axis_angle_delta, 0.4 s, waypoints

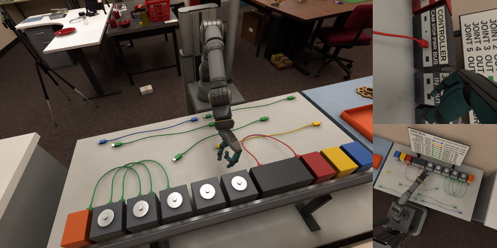R 595 -102 84, 25 -44 -86, 87 49 0, 15, tips 12 20 104, 13 59 106, 5 36 62. Base. Camera 885 -245 611, -69 7 -72, 20 98 -9

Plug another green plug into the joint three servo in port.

position: -0.1 -0.2 0.1; rotation: 0.77 -0.63 -0.10 0.2; gripper: 1.5; thumb: 0.0 0.0 0.0; index: 0.0 0.0 0.0; middle: 0.0 0.0 0.0
base: -5.6 -5.9 0.0
